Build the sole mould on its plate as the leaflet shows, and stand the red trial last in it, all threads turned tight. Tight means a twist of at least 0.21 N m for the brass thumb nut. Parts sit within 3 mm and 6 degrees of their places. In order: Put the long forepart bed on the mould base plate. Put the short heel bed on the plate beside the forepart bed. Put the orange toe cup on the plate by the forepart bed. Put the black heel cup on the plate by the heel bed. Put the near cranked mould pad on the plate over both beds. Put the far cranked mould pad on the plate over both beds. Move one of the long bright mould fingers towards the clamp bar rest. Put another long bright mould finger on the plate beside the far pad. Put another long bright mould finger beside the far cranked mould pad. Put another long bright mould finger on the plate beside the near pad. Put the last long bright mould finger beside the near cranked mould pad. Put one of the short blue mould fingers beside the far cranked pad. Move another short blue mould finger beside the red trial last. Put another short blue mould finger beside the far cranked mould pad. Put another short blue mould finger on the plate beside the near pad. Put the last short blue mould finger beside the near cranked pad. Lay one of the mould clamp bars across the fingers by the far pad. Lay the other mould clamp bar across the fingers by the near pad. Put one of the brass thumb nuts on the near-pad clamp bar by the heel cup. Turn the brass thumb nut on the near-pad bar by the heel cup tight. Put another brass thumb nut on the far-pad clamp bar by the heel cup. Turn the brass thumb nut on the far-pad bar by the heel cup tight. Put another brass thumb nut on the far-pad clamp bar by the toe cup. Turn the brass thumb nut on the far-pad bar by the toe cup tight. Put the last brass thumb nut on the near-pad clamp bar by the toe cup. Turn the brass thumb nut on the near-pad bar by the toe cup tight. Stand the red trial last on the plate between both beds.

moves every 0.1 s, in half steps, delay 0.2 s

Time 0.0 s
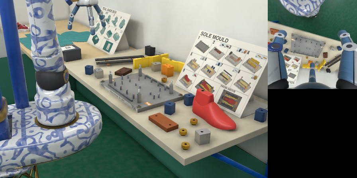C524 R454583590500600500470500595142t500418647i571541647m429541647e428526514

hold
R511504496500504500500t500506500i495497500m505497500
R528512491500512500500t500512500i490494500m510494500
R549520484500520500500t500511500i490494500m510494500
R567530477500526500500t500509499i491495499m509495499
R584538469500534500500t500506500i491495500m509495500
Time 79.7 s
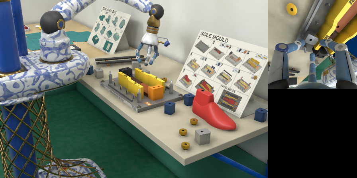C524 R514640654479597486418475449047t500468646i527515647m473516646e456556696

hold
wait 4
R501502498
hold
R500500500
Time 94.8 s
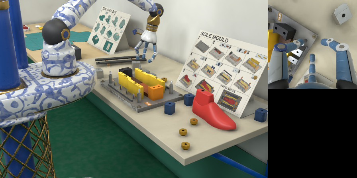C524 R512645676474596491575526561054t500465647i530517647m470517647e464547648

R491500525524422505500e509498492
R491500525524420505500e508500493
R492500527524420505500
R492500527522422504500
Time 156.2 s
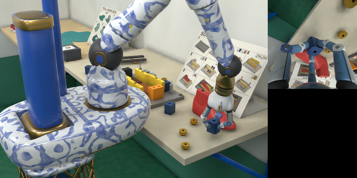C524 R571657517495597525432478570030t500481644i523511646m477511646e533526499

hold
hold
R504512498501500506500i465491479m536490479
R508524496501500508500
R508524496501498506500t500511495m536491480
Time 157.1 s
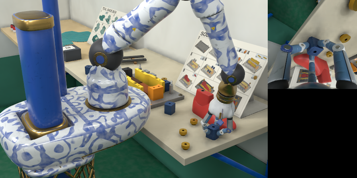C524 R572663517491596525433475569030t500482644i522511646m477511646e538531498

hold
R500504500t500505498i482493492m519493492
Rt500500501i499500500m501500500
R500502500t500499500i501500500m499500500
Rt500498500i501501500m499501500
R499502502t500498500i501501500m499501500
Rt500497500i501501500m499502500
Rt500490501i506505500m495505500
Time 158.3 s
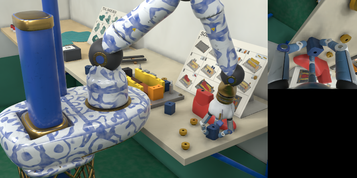C524 R572663517490596526433475570049t500470646i530516646m470516647e538532498

hold
Rt500499500
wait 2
R498480503
R494458508t500499500i501501500m500501500
R485442524499498502500
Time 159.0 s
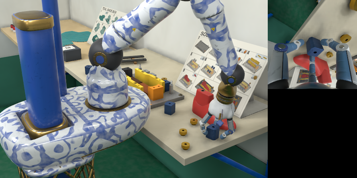C524 R571663517490596526433475570052t500466647i530517646m470517647e537530498

R473436542498494503500
R458444566495490504500
R444458583496488505500
R447476580496490505500
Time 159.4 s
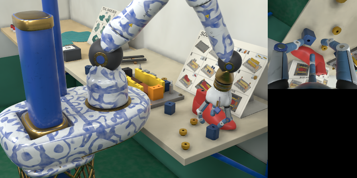C524 R567650524489597524431476568054t500465647i531518646m470517647e527521505

R455490569498492503500
R464496558499492504500
R468498549499494504500
R461502558499492504500e492496537
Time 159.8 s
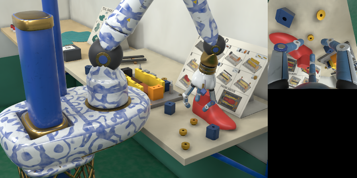C524 R556645540485597520427476564054t500465647i531518646m470517647e522517514

R452504574498490503500
R447508583498490503500
R447512580496490505500
R458518561
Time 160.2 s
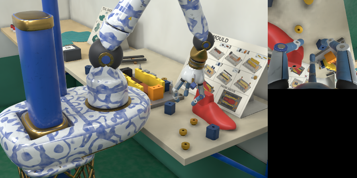C524 R547646554482597517423475559054t500465647i531518646m470517647e521516523

R474520541500496503500
R488514519
hold
hold
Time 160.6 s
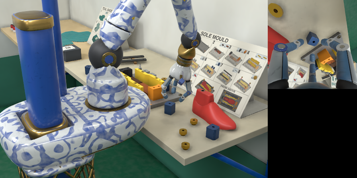C524 R539650566478597514421474556054t500465647i531518646m470517647e523519529

hold
R497516500501500498500
R494534501
R494540501
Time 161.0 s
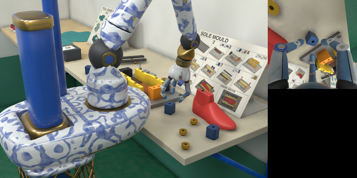C524 R538652566479597515421474556054t500465647i531518646m470517647e524520530

R497538500501502498500t500503500i498499500m502498500
R498530499t500508500i493496500m507496500
R498520499500500500500t500512500i490494500m510494500
R500510500t500512500i490494500m511494500
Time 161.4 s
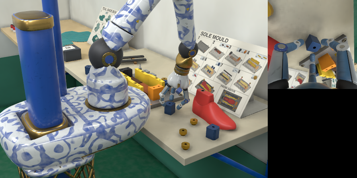C524 R538660567479597516422474556049t500468647i529517646m472516647e530525531

Ri490494500m500500499
Rt500503498i493496497m508496496
Rt500509494i482491490m520490489
Rt500517489i473486482m531484482
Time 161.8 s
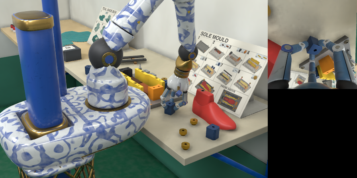C524 R537661567479597515421474556034t500480646i523512648m474513647e531526532

Rt500518490i471486481m532484481
R498494499t500516491
R498478499i471488483m531486482
R500458500i471490483
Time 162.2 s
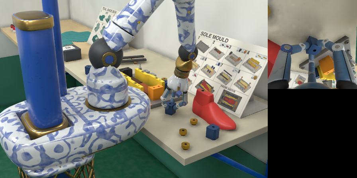C524 R537661567479597515421474556028t500483643i522508645m477509646e531526532

R500436500
R500416500
R500410503500498500500
R501414508500492500500t500514492i470491483m532488481
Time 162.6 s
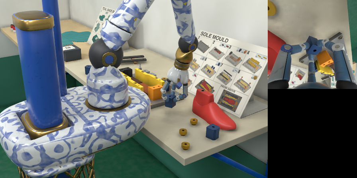C524 R537648567480597515421475556028t500483643i522508645m477509646e521517528

R498432526500482500500
R496454545498472499500
R496476572500460497500
R493490595500452497500
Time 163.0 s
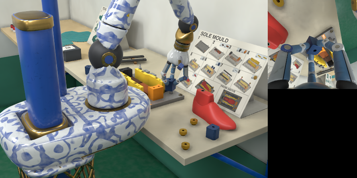C524 R537633572479597512415476546028t500483643i522508645m477509645e511512527

R490498608500448497500e529532565
R489498617500442497500e529540575
R488498619500440500500e532548577
R489498617500442500500t500514493i470491483m533489481
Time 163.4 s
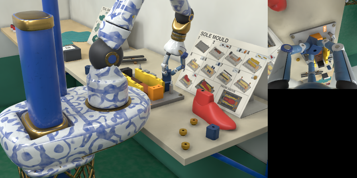C524 R535632595478598502403478508028t500483643i522508645m477509645e517519540

R491498614502444501500
R489500610502446504500
R492508590502454504500
R492520570500464503500
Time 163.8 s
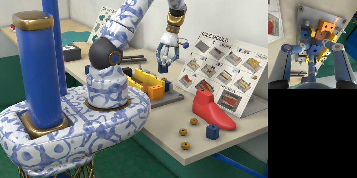C524 R533633620478597491409476466028t500484643i522508645m477509646e523533558

R496540545500478503500
R499556524t500513493i469492482m533489480
R501554508503498500500
R500542500
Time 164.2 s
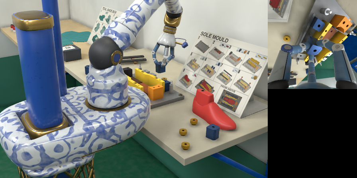C524 R532641631477596486417473450028t500484643i522508645m477510646e525546569

R500524497
hold
hold
Rt500512494i468492482m534489480
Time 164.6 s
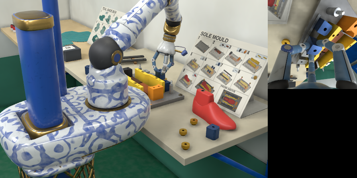C524 R532648631478597487418474450028t500484643i522509645m477510645e526549570

R500498500
R494508495500502503500
R487520490498502506500m534489479
R489524492499502504500
R495524496
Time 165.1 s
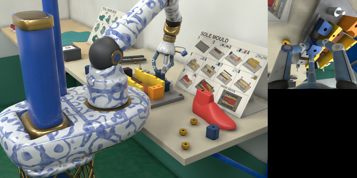C524 R531649630476596487417473450028t500483643i522509645m477509646e526550570

R500522500t500511494m535489479
R500520500
R500512500
hold
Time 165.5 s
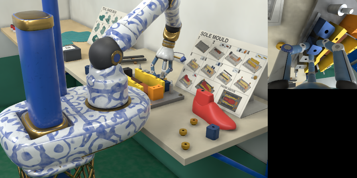C524 R530655630475596487417472451028t500483643i522508645m477509645e527552571

Ri469493483
hold
R501500498t500508496i478491489m527491486
Rt500503499i491498497m510497497
R501498498t500499500i501500500m500501500
Rt500499500i501501500m499501500
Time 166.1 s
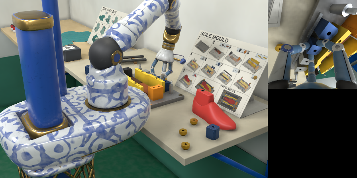C524 R530656630475596487417472451028t500483643i522508645m476509646e527553572

Rt500498500i501501500m499501500
Rt500498500i502501500m499501500
Rt500494501i504503500m498503500
Rt500491502i505506501m497505500
Rt500491502i506507501m497506500
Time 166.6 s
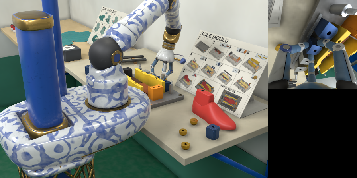C524 R530656630475596487417472451034t500479644i524510645m473511646e527553571

Rt500493502i506508502m498505500
Ri507506501m498504500
Ri507505502
hold
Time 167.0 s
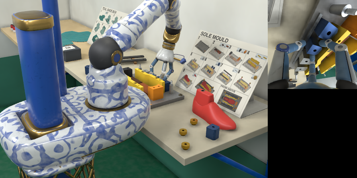C524 R530656630475596487417472451047t500470646i526517646m472517646e527553571

Rt500499500i507503502m499501501
hold
R500498497
R500482497i507502501m498500500
R499462494498502499500m499499500
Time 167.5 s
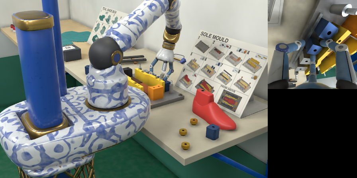C524 R530656630475596487417472451049t500469646i527518647m472518647e527553571

R498446489495518496500i503500500m501498500
R499440484490534493500t500496500i500499499m499499500
R499446474488546489500i498499499
R498454466488552489500
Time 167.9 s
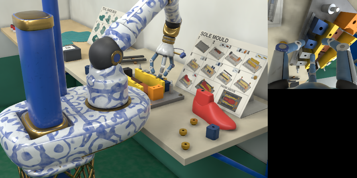C524 R530646628476596487411473464053t500468646i533518647m471517647e525545568

R500464457487554488500i498500500
R501476453487552490500
R500486457489544492500
R502494461490538493500
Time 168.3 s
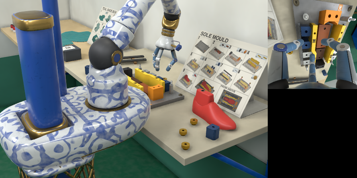C524 R530638619480597488402480504055t500465646i531518646m470517647e519533562

R502498461492538491500e477474487
R503500457492542491500e475474486
R507498445490554487500
R515498434488566486500
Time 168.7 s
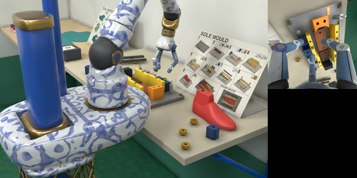C524 R530637610483598487407488535054t500465646i530518647m470517647e514527558

R520498427489572484500
R524500425488576483500
R524500425489576484500
R526500427491576483500
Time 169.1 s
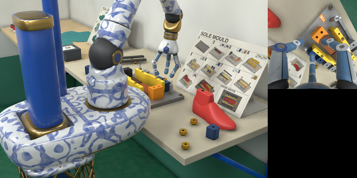C524 R535637594488598487439502579054t500465646i530518647m470517647e509520552

R528498426492578481500
R531498426493578482500
R530500427495576484500
R530500430495576484500
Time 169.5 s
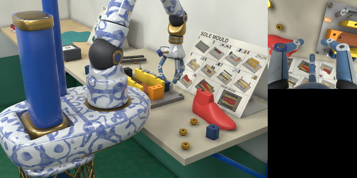C524 R541637578493599488495512599054t500465646i530518647m470517647e505515546

R528500436496570485500
R525498444497560488500
R521498456497546490500
R517500465499536492500
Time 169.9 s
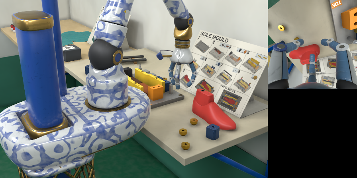C524 R547637563498599488547511588054t500465646i530518647m470517647e503513543

R516500469499534492500
R515500467499538492500
R521502456500548490500
R528502443501560486500
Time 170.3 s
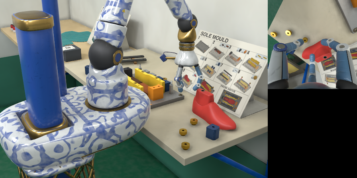C524 R551637556501599488571508570054t500465646i530518647m470517647e503513541

R531502436502570484500e500500500
R532504431503576482500
R533508430505578484500
R533512427506578482500
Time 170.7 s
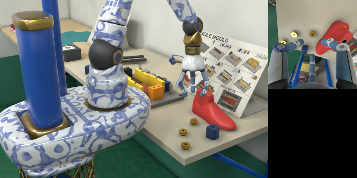C524 R558638542506599488597497526054t500465646i530518647m470517647e503512540

R533516430506576482500
R532522434508576483500
R528528443506568485500
R521532456505556486500
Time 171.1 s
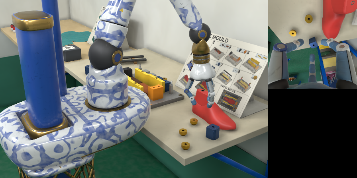C524 R565642527511599489593486466054t500465646i530518647m470517647e509515540

R512534471504538491500
R505532484504522495500
R502520494502508497500
hold
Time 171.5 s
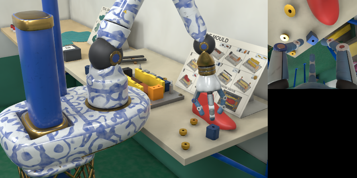C524 R568649520514598488577482439054t500465646i530518647m470517647e517519540

hold
R500500500500500500500
R500502500
R502516501
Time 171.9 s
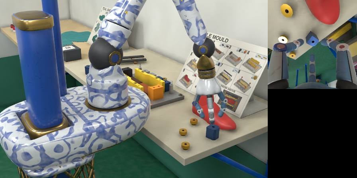C524 R568650520515598488576481438054t500465646i530518647m470517647e518519540

R502532504500498500500
R503540502498496499500
R500538500t500502500i498498500m503499500
R498530499t500508500i493496500m508496500
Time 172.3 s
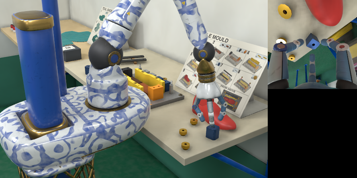C524 R569656520515598488577481439054t500465646i530518647m470517647e523522540

R500520500t500511500i490494500m511494500
R500510500t500511500i490494500m505497500
Rt500508500m502500499
Rt500503498i493496496m509496496
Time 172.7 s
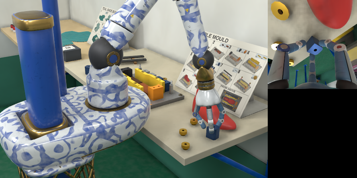C524 R569661520515598488577480439038t500475646i524513647m475513648e527525539

Rt500509495i482490490m521489490
Rt500517490i472485482m531483482
Rt500517491i470486482m532484481
R500496500t500514492m531487482
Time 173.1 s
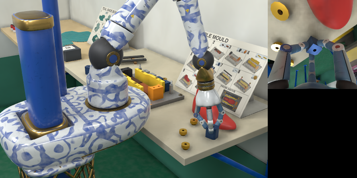C524 R569661520515598488577481439029t500482643i523508645m476509646e527525539

R500480500i470489482m530489483
R500460500
R499438502m531490483
R500420500t500512494
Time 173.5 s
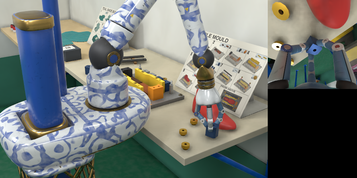C524 R569657520515598488577480439027t500483642i523508645m477508645e524523539

R500410500
R500410500
R500426500
R500448500
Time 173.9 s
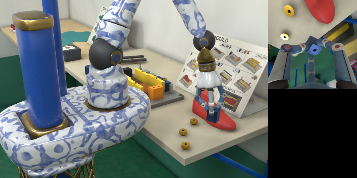C524 R569639520516598488577481439027t500483642i523508645m477508645e509514539

R501474498
Ri469489482m531491483
R502498501
hold
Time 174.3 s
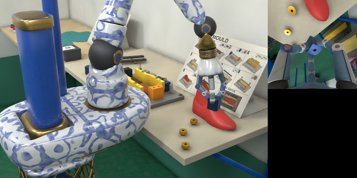C524 R569632520515598488577481439027t500483642i523508645m477508645e504512538

hold
Rm532491482
hold
R500498500i468490481m532492482
hold
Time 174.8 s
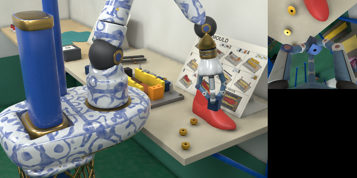C524 R569632520515598488577480439027t500484642i523508645m478509645e504512538

Rt500511494
hold
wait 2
Ri467491481m532490482 B499503500
B499508500
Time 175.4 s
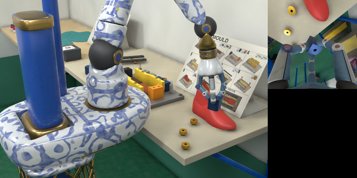C524 R569632520515598488577480439027t500484642i523507645m478510645e504512538

Rt500510495 B498513500
Ri467491480 B497517500
B497521500
B496525501
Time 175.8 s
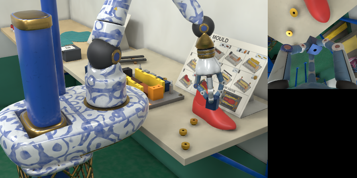C524 R566632524515598488577481439027t500484642i523507645m478509645e500512542

B495528501
B495532500
Ri466491480 B494536500
B494538501
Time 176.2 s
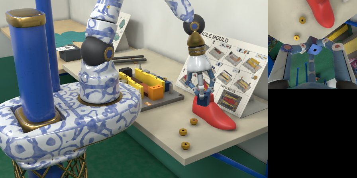C524 R558632532515598488577481439027t500484642i523507645m478509645e492512552

Ri466492480 B494541501
R500498500t501509495 B493543500
B492546500
Ri467492481 B492547501
